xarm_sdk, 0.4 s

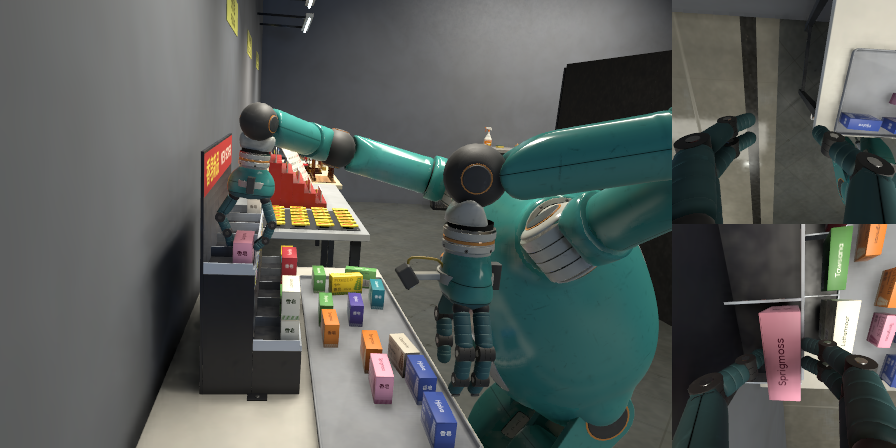R 587 -24 1022, 9 0 -100, -100 -1 -9, 36, tips 0 -27 146, 12 26 147, -12 26 147. L 303 437 992, -1 0 -100, 1 -100 0, 62, tips 0 40 145, 12 -39 146, -12 -39 146. Base. Camera 524 1018 1293, -11 -97 -21, -99 10 6
right.set_servo_cartesian([587.4, -24.2, 1022.0, -174.8, 0.2, -89.6])
right.set_gripper_position(242)
right.move_thumb(0.0, -27.2, 146.0)
right.move_index(11.5, 25.8, 146.8)
right.move_middle(-11.5, 25.7, 146.6)
left.set_servo_cartesian([302.7, 437.0, 991.6, -179.8, 0.3, 0.6])
left.set_gripper_position(419)
left.move_thumb(0.0, 40.3, 145.4)
left.move_index(11.5, -38.9, 146.2)
left.move_middle(-11.5, -38.9, 146.2)
base.move(0.0, 0.0, 0.0)

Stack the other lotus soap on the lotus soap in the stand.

right.set_servo_cartesian([579.7, -23.5, 1074.6, -174.8, 0.2, -89.7])
right.set_gripper_position(421)
right.move_thumb(0.0, -41.0, 146.0)
right.move_index(11.5, 39.2, 146.8)
right.move_middle(-11.5, 39.1, 146.5)
left.set_servo_cartesian([302.6, 437.0, 991.9, -179.8, 0.2, 0.6])
left.set_gripper_position(416)
left.move_thumb(0.0, 39.7, 146.0)
left.move_index(11.5, -38.3, 145.9)
left.move_middle(-11.5, -38.3, 145.9)
